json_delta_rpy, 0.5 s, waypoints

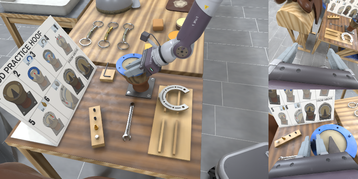R 648 -348 143, 73 -38 -57, -45 -89 1, 21. L 358 202 297, 69 -28 -67, -37 -93 0, 94. Base. Camera 776 242 699, -16 -66 -74, -96 29 -5

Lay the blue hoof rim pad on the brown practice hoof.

{"right": {"position": {"x": 0.1, "y": -0.1, "z": -0.1}, "rotation": {"roll": 0.0, "pitch": 0.1, "yaw": 0.1}, "grip": 0.40}, "left": {"position": {"x": 0.3, "y": -0.3, "z": 0.0}, "rotation": {"roll": 0.0, "pitch": -0.1, "yaw": 0.0}}, "base": {"forward": 0.1, "left": 0.2, "turn_left": 0.0}}
